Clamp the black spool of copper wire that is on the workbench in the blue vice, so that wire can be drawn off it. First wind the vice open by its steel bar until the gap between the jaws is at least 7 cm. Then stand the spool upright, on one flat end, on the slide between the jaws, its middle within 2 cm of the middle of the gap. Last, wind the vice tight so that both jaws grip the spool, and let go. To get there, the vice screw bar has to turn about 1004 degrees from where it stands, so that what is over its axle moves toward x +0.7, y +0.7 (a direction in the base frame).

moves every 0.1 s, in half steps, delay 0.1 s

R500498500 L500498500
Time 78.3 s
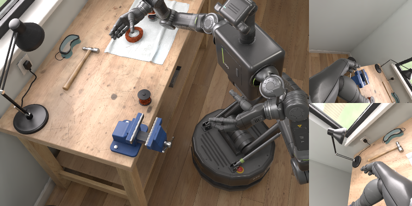C553 R443740527473518405413537532096t515488623i521606624m504606625r487607622l472604602e497788604 L538718403431525568561470573096t515512623i521394624m504394625r487393622l472396602e612771371

Lt507496501i500497499m500499500
Lt537474501i501491496m500491499r500496499
Lt558443487i503475486m500478495r499487495l497496497
Lt551418467i505470479m500461483r497472485l494491493
Lt511412453i505470475m500464479r496469480l490484486
Lt486438464i503484485r496479484l491484485
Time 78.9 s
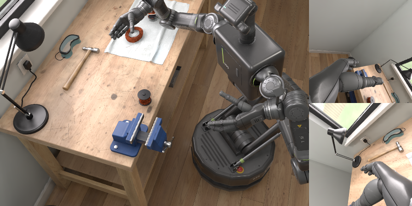C553 R443740527473518405413537532096t515488623i521606624m504606625r487607622l472604602e497788604 L538718403431525568561470573074t574461612i524373613m504370620r486379616l470394601e612771371

Li501495495m501491491l494492492
Lt488490495i501498498m501499499r499498498
Lt495503506i501508507m500530520r500511509l499501500
Lt491510513i502518514m500586517r503558521l502525513
Lt484517515i502527518m501607475r507597494l511566504
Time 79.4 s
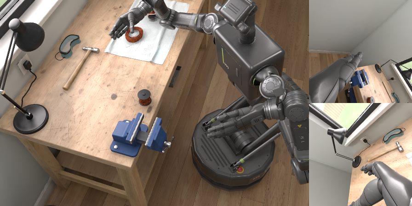C553 R443740527473518405413537532096t515488623i521606624m504606625r487607622l472604602e497788604 L538718403431525568561470573028t559400578i527361602m505354609r483360603l461383592e612771371

Lt477517511m501578444r507588452l516577471
Li501512506r506546439l512551450
Lt491507503i500506503l507516462
Lt497503500m500500493l503500486
Lt499502500m500499495r500499497l501499495
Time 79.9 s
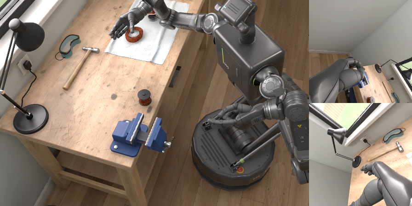C553 R443740527473518405413537532096t515488623i521606624m504606625r487607622l472604602e497788604 L538718403431525568561470573000t534420594i529388620m505461570r490463562l478464560e612771371

Lm500499495l500499496
Ri501500500r500489501l500498501 Lm500499497
Ri502500500m501500500r500458494l502476507
Rm502500500r502437467l506446496
Rm502500500r503449447l507439468
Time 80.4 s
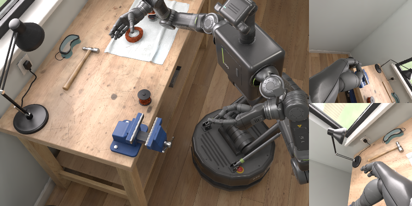C553 R443740527473518405413537532096t515488623i522605624m504606625r487591622l472598605e497788604 L538718403431525568561470573000t533422594i529390622m505460564r490462559l478463555e612771371

Ri501500500r502476456l505461455
Rr501496479l501489465
Rl500501483
Rr500500498
R508506487506496503500r500501496l501500497 L490518501496504502500
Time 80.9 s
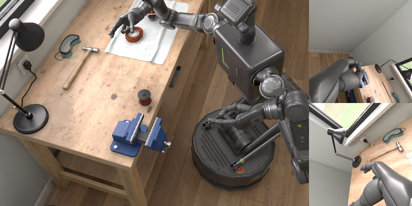C553 R443740527473518405413537532096t515488623i524605624m506606625r490539570l478539563e497788604 L538718403431525568561470573000t533422594i529390622m505460564r490462559l478463555e612771371

R520518463517488508500 L472550499490508503500
R528528446526482511500r500500498 L458580499485512506500
R529534442530480513500r500500499 L452596502479512509500
R528534446530480515500 L457604509477512511500
R527532452530480515500 L463608514475512511500
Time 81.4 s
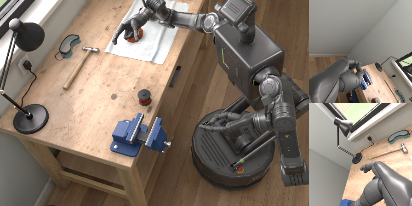C553 R448746518481531407407526527096t515488623i524605624m506606625r490540567l479539560e495786604 L530732403435529570567480571000t533422594i529390622m505460564r490462559l478463555e604787374

R523530457530480515500 L472608517473510513500
R521530459530480515500 L474608519471508514500e498614587
R522528461530480515500 L478608521472508516500
R520528463530480515500 L481610522472508516500
R518526468530480515500 L483610522472508516500
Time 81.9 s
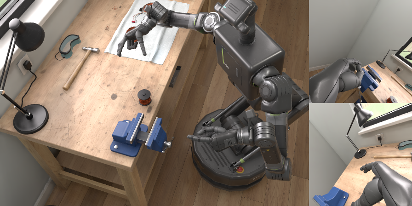C553 R454755507491553415401508515096t515488623i524605624m506606625r490540566l479539560e491783600 L523761408437538568574504567000t533422594i529390622m505460564r490462559l478463555e602817394

R518526468530480515500 L485612524470508518500
R518524470530480517500 L487612524470508520500
R517526470530482517500 L487612526470508520500e544546630
R517524472530482515500 L487610526470506520500e541530620
R515524472530482515500 L487610526468506520500e556510594
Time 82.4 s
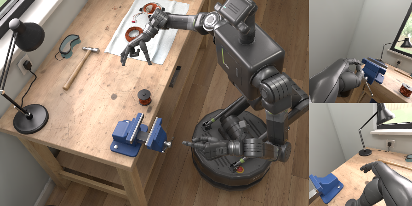C553 R458763499496573431400493498096t515488623i524605624m506606625r490540566l479539560e485781594 L518790413435544562576531557000t533422594i529390622m505460564r490462559l478463555e613834425

R513524474530480517500 L487610526470506520500e566494565
R515524472530480517500 L487612526470508522500e563488541
R513524474530482517500 L485604524472506521500e545490523
R513522474530482517500 L484592518476504517500e524494513
R511522476530480515500 L484572514481504512500e505498507
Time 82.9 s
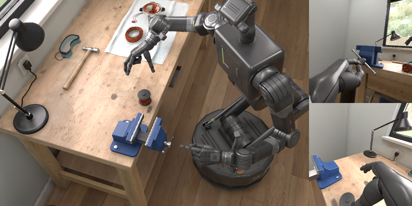C553 R461770494495588452404482478096t515488623i524605624m506606625r490540566l479539560e480779585 L514818420430546555571557541000t533422594i529390622m505460564r490462559l478463555e627834441

R512522478528480515500 L481554510485504512500e496500498
R512524480528480517500 L487534508489502507500e495500495
R512524480528480517500 L494514503e499500494
R510524481530480517500
R510522483530482517500
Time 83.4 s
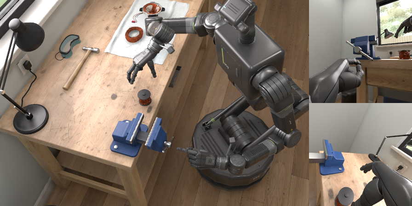C553 R464777489488596475413478457096t515488623i524605624m506606625r490540566l479539560e476777578 L511830422428547551567567533000t533422594i529390622m505460564r490462559l478463555e627834442

R510522485528482517500
R508524485528480517500
R507526487528478515500
R507526489530480515500
R505524491528480517500
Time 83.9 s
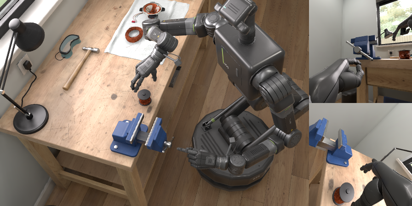C553 R465783486477597497425480437096t515488623i524605624m506606625r490540566l479539560e474775571 L511830422428547551567567533000t533422594i529390622m505460564r490462559l478463555e627834442

R503524492528480517500
R502518496522484512500
R502508498511492505500
hold
hold
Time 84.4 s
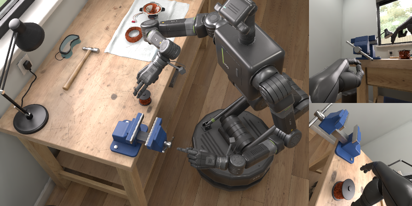C553 R465788485466593512437487424096t515488623i524605624m506606625r490540566l479539560e472774567 L511830422428547551567567533000t533422594i529390622m505460564r490462559l478463555e627834442

hold
hold
hold
R502496502
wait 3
R496526502t500503501i500494501m500497500 L481494508
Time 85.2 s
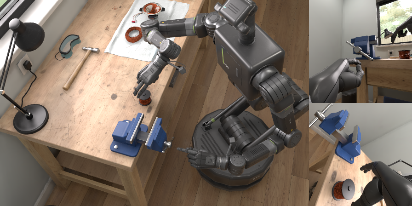C553 R465788485466593512437486424096t515488623i524605624m506606625r490540566l479539560e472774567 L511830422428547551567567533000t533422594i529390622m505460564r490462559l478463555e627834442

R492554503t500505501i500492501m500495500 L460492517
R490566503i500493501m500495500 L448492522
R492560503t500504501i500495500m500495500e513524521 L451494524
R492548503t500506500i500495500m500495500 L469488528
R494536503m500495500 L488478532
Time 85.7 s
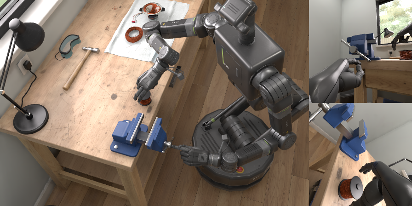C553 R464800485466593512437486424091t515493624i524597626m506601625r490540566l479539560e475780571 L502829426428547551567567533000t533422594i529390622m505460564r490462559l478463555e620836440

R498520502t500504500i500496500m500495500 L507456537
Rt500504500i500495500m500495500 L513436539
Rt500505500m500495500 L511406527500502502500i503498499
Ri500496500m500495500 L504386503i503497499e469504476
R502496502t500505500i500495500m500495500 L490390467i504496498
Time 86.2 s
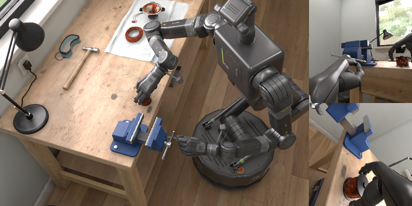C553 R463805485466593512437487424075t515501624i524589625m506593625r490540566l479539560e476782573 L501818433428547551568566534000t533422594i524395623m505460564r490462559l478463555e621836440

Rt500505500m500495500 L478410432i507494498
Rt500505500i500495500m500495500 L468450405i506491497
Rt500504500i500495500m500495500 L465490391
Rt500504500i500495500m500495500 L468536399i502489496e469490457
R500498500t500504500i500495500m500495500 L476572416i501490496e480498488
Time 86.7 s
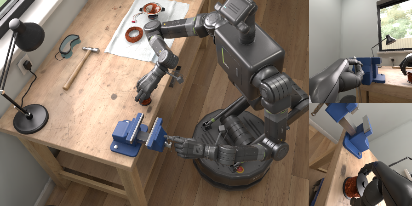C553 R463805486466593512437486424061t515508624i523582625m506585625r490540566l479539560e476782573 L496802418428547552567567532000t533422594i533396623m505460564r490462559l478463555e609835425

Rt500504500i500495500m500495500 L488598453i499491496e494508521
Rt500504500i500495500m500495500 L501610490i496494497e507514545
R502498500t500504500i500499500m500495500 L516604534i494497499
Rt500499500i500501500m501495500 L528586567i494501501
Rt500507499i500496499m500498499r500500499l500500499 L540548594i494507504e567502556
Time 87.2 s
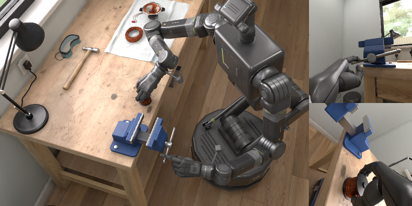C553 R463805485466593512437486424050t515512624i524577626m506578625r490540566l479539560e476782573 L493823409428546551566567533000t533422594i534376613m505460564r490462559l478463555e608836430

R502498502t501521497i499489498m500492497r500500497l500500497 L543506608i497510506e578492543
Rt503533493i499484497m499486496 L541460604i500512507
Rt503535491i498483496m500484495r500500497l501500497 L531422587i504512506
Rt504535491i498482496m500482495r500500497l501501497 L518392552i508512506e505498495
R502494504i498481496r500500497 L506380515i510507503e472504471
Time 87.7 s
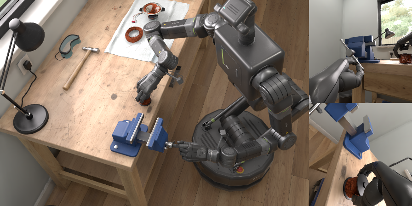C553 R463805485466593512437487424047t515515624i524576625m506577625r490540563l479539557e476782573 L502823430428547551567565535000t533422594i517386619m505460564r490462559l478463555e622835441

R502478500r500500497l500500498 L488388471i511504502e447504442
R501456494r500500497l500500498 L476412432i509498500
R500428482500498502500 L468450403i508492498
R505408471500494502500t502536490m499484495r500501497l500501498 L465492391i506491497
R505400457500488500500 L468536399i505488496e469490457
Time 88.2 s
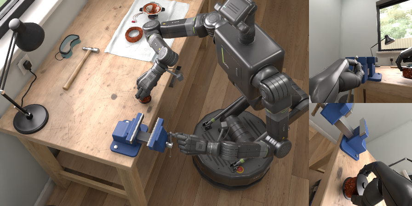C553 R463798484466593512437486423046t516514625i524575625m506576625r490540559l479540553e474779570 L499802422428547552567567533000t533422594i530403625m505460564r490462559l478463555e612835427

R507402445500486500500 L476572418i503491497e479500490
R508412433500484500500r500501499l500501499 L491600455i500493498e493510523
R509420422500484500500 L503612492i496495499
R510436412500484500500 L516604534i493500501
R511446406498486500500t501536490r499501499e500460415 L528586569i493503502
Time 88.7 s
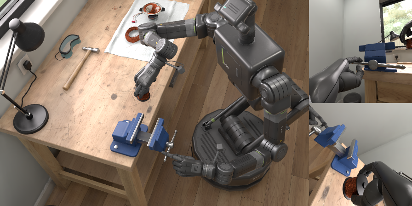C553 R464776470465593508447487416046t516514624i524575625m506576625r490541557l478542551e470767553 L494818407428546551566568532000t533422594i539383617m505460564r490462559l478463555e608835426

R512458400498486502500e506466417 L538546596i494509505e567500558
R512468400498484502500e510472418 L543506610i494513506e576490543
R514482400498484502500e515482424 L541458604i498513506
R513492406498486500500 L532422585i501511505
R508498418498488500500 L518394548i504508503
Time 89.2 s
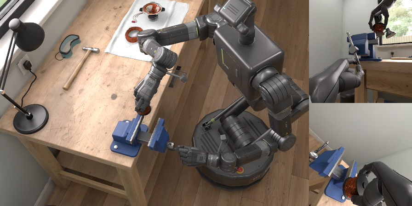C553 R466767443464593503458487410046t516514624i524575625m506576625r490542556l478542551e471759531 L502827426428547551567566535000t533422594i521385619m505460564r490462559l478463555e622835440

R506502431498490500500 L506382513i507505502e476502467
R505506445498492502500 L488390467i508501500e447504442
R505506459498492502500 L476410432i508496499
R501504478 L466452405i507494499
L463492396i506491498
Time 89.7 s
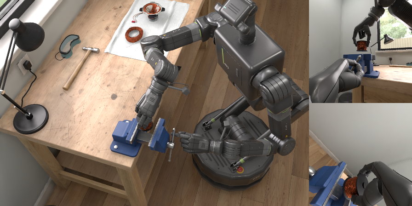C553 R468769426463593500466486407046t516514624i524575625m506576625r490542556l478542551e476758519 L502804426428547552567566533000t533422594i526406625m505460564r490462559l478463555e617835431

L468538403i503489497
L474572421i501489497e475502491
R502494504 L489598457i498489497
L501610492i496490497
L511594521i494495498
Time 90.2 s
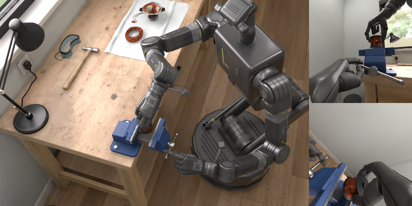C553 R468770425463593499467486407046t516514624i524575625m506576625r490542556l478542551e476759518 L495813406428546552566568532000t533422594i537389620m505460564r490462559l478463555e609834423

L514568535i493498500
L512538529i494502502
R502494502 L508516515i494505503
R502494502
Li498505502
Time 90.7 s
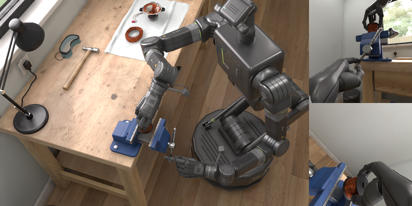C553 R468769425463593499467486407046t516514624i524575625m506576625r490542556l478542551e476759518 L498828411428546551567567533000t533422594i529382618m505460564r490462559l478463555e612836433

Li499505502
Li500506502
Li500507503
R503494506 Li501507503
Li501507503
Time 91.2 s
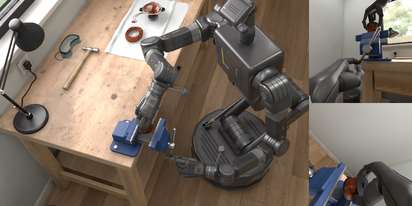C553 R468769425463593499467486407046t516514624i524575625m506576625r490542556l478542551e476759518 L498828411428547552567567533000t533422594i527388620m505460564r490462559l478463555e612836433

Rt500536490r500501500 Li501506502
hold
Li501504501
hold
Li501502500
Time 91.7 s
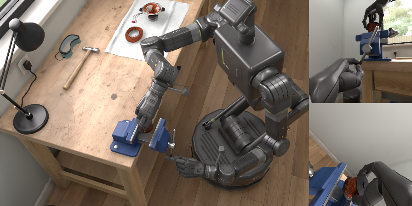C553 R468769425463593499467486407046t514514624i524575625m506576625r490543556l478542551e476759518 L498828411428547552567567533000t533422594i528393622m505460564r490462559l478463555e613836433

R502504502502500498500 L497480490i501501500
R502522502503500496500 L490450469
R500540500505500495500 L488422463i500498500
R500550500 L493406479i500497499
R502550502 L503404510i500497499
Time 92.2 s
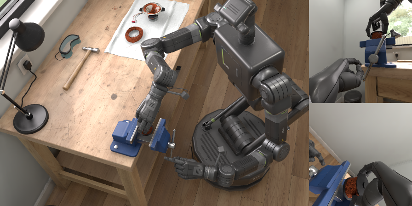C553 R468776425466594502467489406046t514514624i524575625m506576625r490543556l478542551e476761518 L496818405428547552567567533000t533422594i529393622m505460564r490462559l478463555e610835426

R503546506 L515410539
R502538504t503536490 L524430566e517498504
R500530504 L530454581e524506529
R502524502 L525474572
R502516502 L515488541
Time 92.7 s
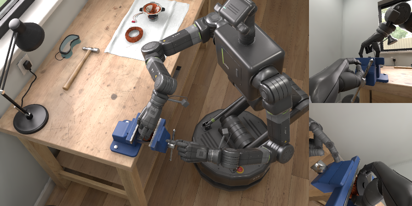C553 R468787425466594502466490406046t515514624i524575625m506576625r490543556l478542551e476768520 L500801418428547551567567533000t533422594i529390621m505460564r490462559l478463555e614833422

R502510502
L500498502
hold
hold
hold
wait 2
